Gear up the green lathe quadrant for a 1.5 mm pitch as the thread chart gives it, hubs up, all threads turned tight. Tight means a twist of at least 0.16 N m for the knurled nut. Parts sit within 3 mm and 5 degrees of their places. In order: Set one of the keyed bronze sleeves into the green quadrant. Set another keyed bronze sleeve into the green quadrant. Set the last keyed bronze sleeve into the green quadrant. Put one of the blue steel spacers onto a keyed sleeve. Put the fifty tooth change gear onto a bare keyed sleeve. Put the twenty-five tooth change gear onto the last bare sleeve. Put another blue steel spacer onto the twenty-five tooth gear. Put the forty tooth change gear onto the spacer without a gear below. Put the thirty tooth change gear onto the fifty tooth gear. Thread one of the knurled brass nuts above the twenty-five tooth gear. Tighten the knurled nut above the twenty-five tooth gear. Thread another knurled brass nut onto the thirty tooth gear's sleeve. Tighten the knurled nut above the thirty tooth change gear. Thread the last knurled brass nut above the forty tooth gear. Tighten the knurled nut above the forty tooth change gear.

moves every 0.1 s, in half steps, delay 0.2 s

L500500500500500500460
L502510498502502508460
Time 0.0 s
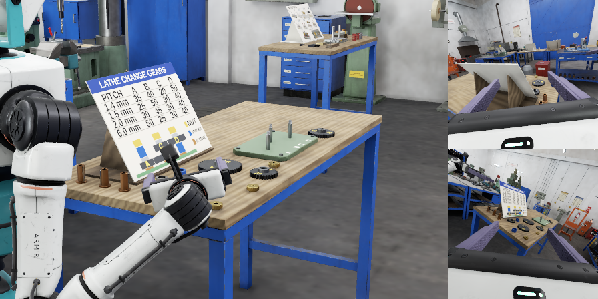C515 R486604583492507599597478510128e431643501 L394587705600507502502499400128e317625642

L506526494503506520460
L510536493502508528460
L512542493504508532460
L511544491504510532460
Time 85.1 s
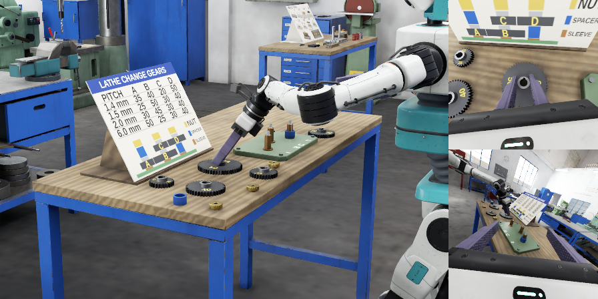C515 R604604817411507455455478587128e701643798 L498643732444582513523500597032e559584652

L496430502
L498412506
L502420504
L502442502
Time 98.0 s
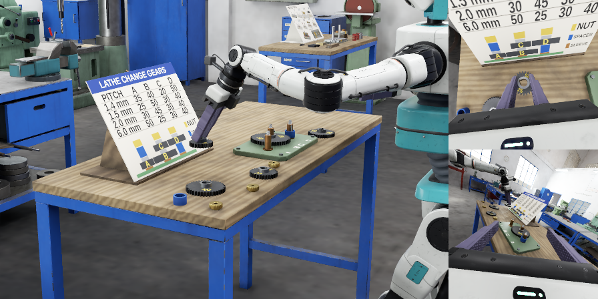C515 R604604817411507455455478587128e701643797 L488622722457587524550501587031e561575646

L554490559500538500500
L556492560500538500500
L557492558500538500500
L557490558500538500500
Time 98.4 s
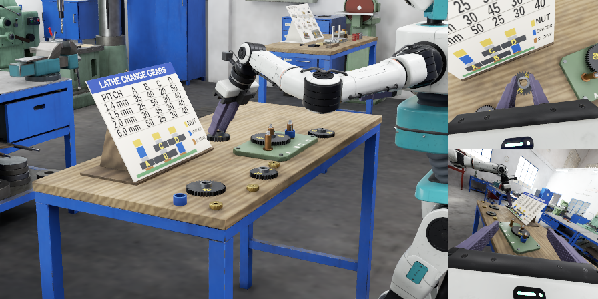C515 R604604817411507455455478587128e701643797 L500620735466587536573500569031e560576647

L557490558500538500500e489498517
L557490558500538500500e487494521
L555492557502536500500
L555492557502536500500
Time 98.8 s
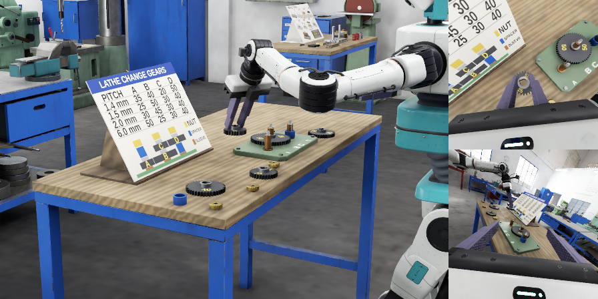C515 R604604817411507455455478587128e701643798 L513619748478587544589500545031e557576652

L557492558500538498500
L557490558500538500500
L555492557500538500500
L555494555500536500500
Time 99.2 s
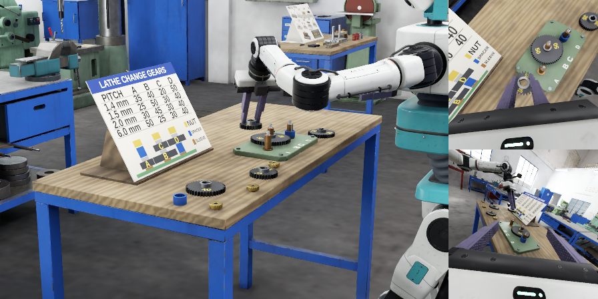C515 R604604817411507455455478587128e701643798 L525617761492587549598500518031e554577660

L549502549500532500500
L530522530502522500500
L513540513
L502540502
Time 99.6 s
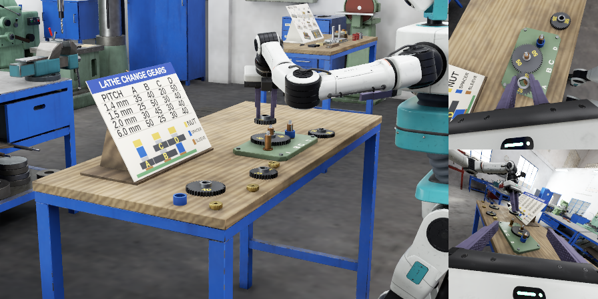C515 R604604817411507455455478587128e701643798 L536618772504587549600500492031e551579668

L502530500
L500516498
hold
hold
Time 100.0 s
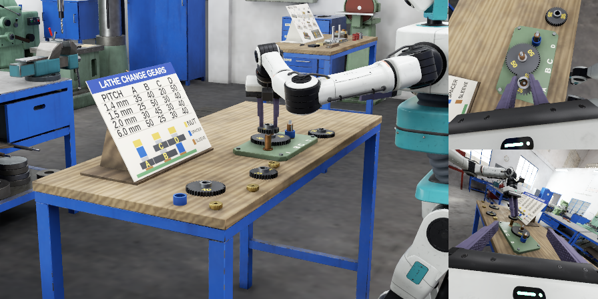C515 R604604817411507455455478587128e701643798 L537626773505587550600500490031e552582668

L500498500
hold
L502502502
L502506502498502500500
L500510502498500500500
L500510500500496500500
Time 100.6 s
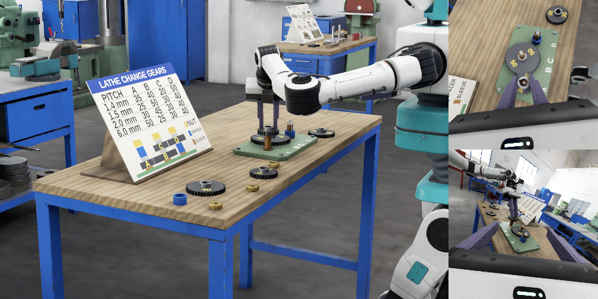C515 R604604817411507455455478587128e701643798 L537627773505587549600500490031e552582668

L500508500502490500500
L500504500502486500500
hold
hold
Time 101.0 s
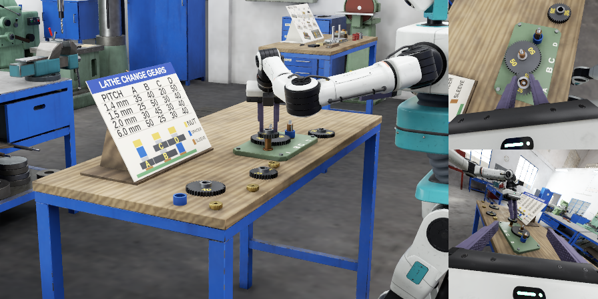C515 R604604817411507455455478587128e701643798 L537629773502587550600500497031e552583667

L500498500
hold
L500500500500498500500
L500510500
L500520498500498500500
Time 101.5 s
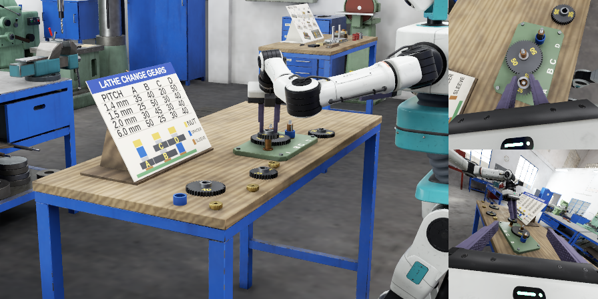C515 R604604817411507455455478587128e701643798 L537629773501587550600500497031e552583667

L500524498
L500524500500498500500
L500522500
L500516500
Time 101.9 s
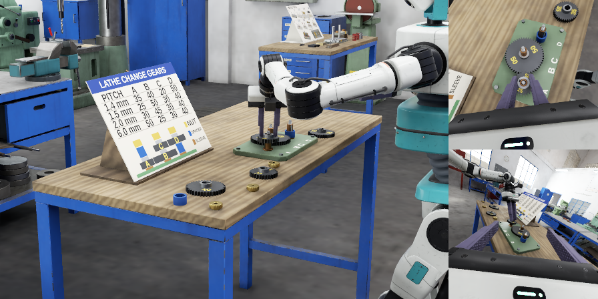C515 R604604817411507455455478587128e701643798 L537634773501587550600500499031e553585667

L500514500
L500514500
hold
hold
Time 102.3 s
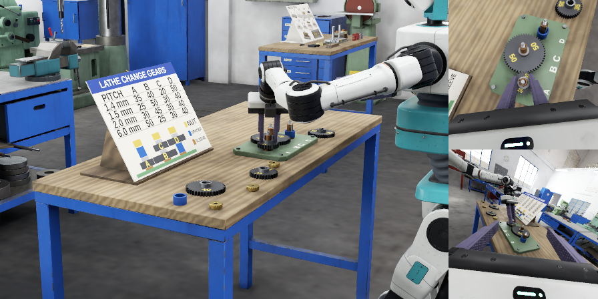C515 R604604817411507455455478587128e701643798 L537638773501587550600500500031e553587667

hold
hold
L500500500498500500525
hold
L500498500500500500500
